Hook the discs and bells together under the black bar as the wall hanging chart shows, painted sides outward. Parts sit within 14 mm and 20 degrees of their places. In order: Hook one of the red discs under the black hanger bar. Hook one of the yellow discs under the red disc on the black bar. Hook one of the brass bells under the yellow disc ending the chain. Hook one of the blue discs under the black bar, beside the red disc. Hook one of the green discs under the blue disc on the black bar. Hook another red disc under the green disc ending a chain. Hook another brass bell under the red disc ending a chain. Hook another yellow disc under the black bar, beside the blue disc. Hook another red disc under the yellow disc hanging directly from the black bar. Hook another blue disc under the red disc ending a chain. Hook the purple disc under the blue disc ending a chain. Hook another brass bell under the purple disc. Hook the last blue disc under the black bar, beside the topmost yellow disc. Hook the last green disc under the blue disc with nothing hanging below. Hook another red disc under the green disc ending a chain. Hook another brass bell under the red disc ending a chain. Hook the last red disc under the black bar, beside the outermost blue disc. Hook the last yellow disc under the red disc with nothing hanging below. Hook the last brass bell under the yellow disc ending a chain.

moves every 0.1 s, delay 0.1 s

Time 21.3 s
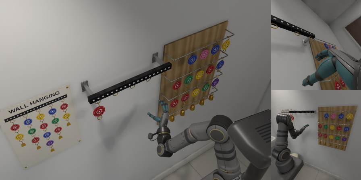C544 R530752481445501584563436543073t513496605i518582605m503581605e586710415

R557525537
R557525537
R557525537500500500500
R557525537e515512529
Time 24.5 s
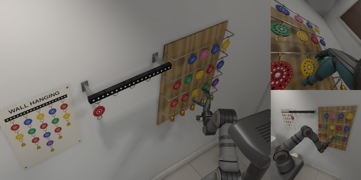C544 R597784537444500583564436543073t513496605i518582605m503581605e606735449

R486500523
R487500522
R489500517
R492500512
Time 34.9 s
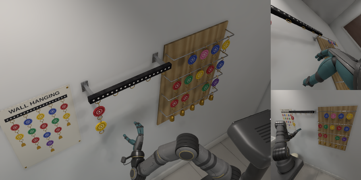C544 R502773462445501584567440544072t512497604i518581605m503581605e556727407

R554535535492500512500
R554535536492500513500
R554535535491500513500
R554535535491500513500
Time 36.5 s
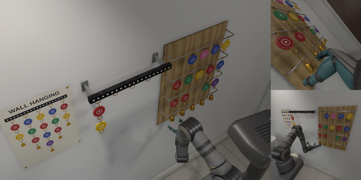C544 R564815507444500583583498556072t512497604i518581605m503581605e566741439

hold
hold
R501500501
hold
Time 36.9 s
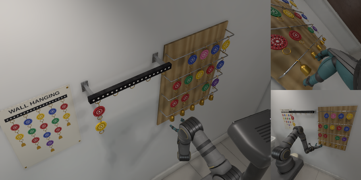C544 R566817510444500583583500556072t512497604i518581605m503581605e567744441

hold
hold
hold
R499500500
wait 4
R497500505t501506500i500494500m500494500
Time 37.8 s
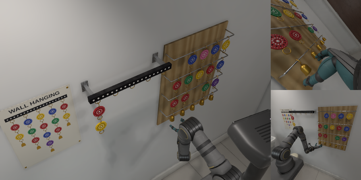C544 R566817509444500583583500556072t512497604i518581605m503581605e567744441

R494500510t501512500i500489500m500488500
R490501516t500512500i500488500m500487500
R489501519t500503500i500499500m500499500
R490501517t500505500i500498500m500499500
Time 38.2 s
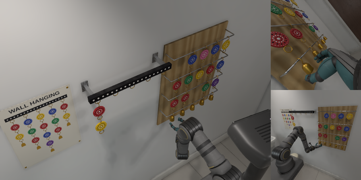C544 R563817513444500583583500556050t513508604i517571605m503570605e567744441

R492500513t500503500i500497500m500498500
Rt500504500i500496500m500497500
Rt500501500i500499500
R500500501t500502500i500499500
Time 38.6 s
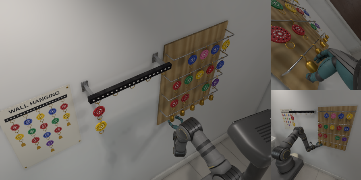C544 R561818517444500583583500556046t513511604i517569605m503569605e567745442

Rt500504500i500497500m500499500
Rt500501500i500499500
Rt500499500
Rt500504500i500495500m500495500
Rt500510500i500489500m500490500
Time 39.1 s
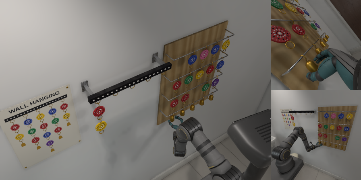C544 R561818517444500583583500556043t513512604i517567605m503568605e567746442

R500500501t500511500i500488500m500488500
Rt500511500i500489500m500488500
Rt500503500i500494500m500495500
Rt500502499i500498499m500500499
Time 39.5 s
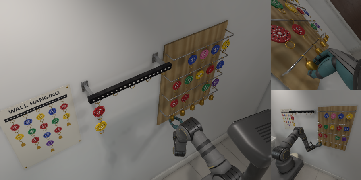C544 R561818517444500583583500556024t513520605i518556606m503557606e567746442

Rt500504499i500498499
hold
R501498500t500506499i500496499m500498500
R501494499
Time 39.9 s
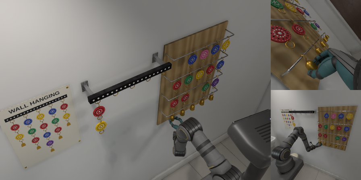C544 R561818517444500583583500556025t513520605i518557606m503558605e567746442

R503491496
R506491491
R510493482
R514495473
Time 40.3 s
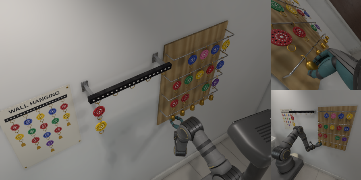C544 R562815514444500583583500556024t513520605i518556606m503558605e568742441

R505494466
R487488461
R467483460
R453479460
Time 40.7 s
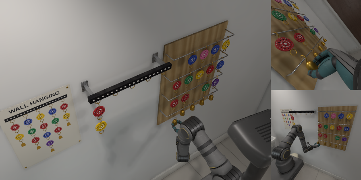C544 R562812504444500583583500556024t513520605i518556606m503558605e567739438

R446477462
R444477463
R444477464
R444477464
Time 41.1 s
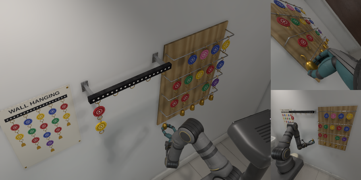C544 R542804489444500583583500556024t513520605i518556605m503558605e563731427

R444477464
R444477463
R444476463
R444477463
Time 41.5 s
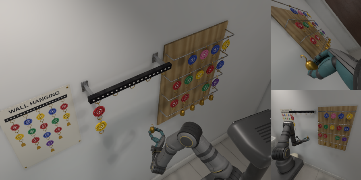C544 R523796476444500583583500556024t513520605i518556605m503558605e560728420

R445477464
R444477464
R445477464
R445477464
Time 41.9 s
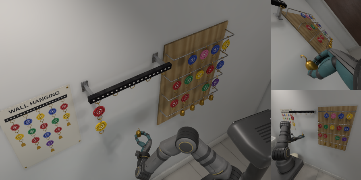C544 R505789464444500583583500556024t513520605i518556605m503558605e556729413

R445476463
R445476464
R446477466
R449479469
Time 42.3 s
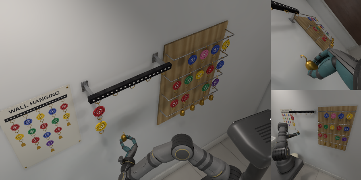C544 R486781451444500583583500556024t513520605i518556605m503558605e550734407

R455481474
R462484479
R471487485
R480490490
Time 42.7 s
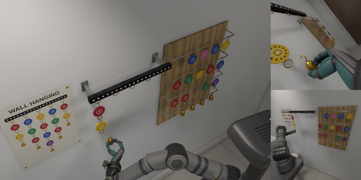C544 R472776443445501583583500555024t513520605i518556605m503558605e545742401

R488493495
R494496498
hold
hold
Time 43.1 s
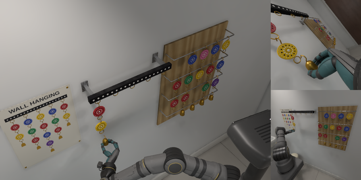C544 R469774442444500583583500556024t513520605i518556605m503558605e544744400

hold
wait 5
R498499507
R495499512
R493499517500501500500
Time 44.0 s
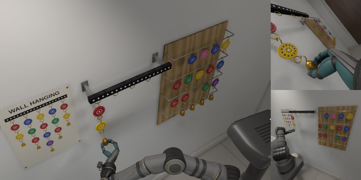C544 R468774443444500583583500556024t513520605i518556605m503558605e543745400

R492500517
R492502515
R494505511
R497507507
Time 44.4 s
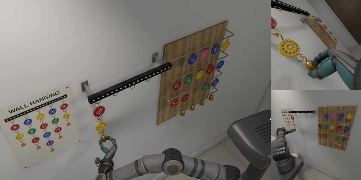C544 R466774448445500583583500555024t513520605i518556605m503558605e542749401

R499507503
R500505501
hold
hold
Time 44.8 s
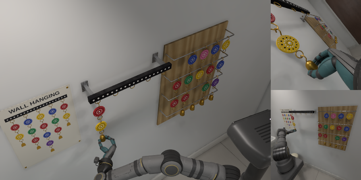C544 R465776449445500583583500555024t513520605i518556605m503558605e541750401

hold
R501500501t501504499i500497499
R501501501t500501500i500499500m500499500
Rt500499500i500501500m500501500
R502500500t500499500i500502500m500502500
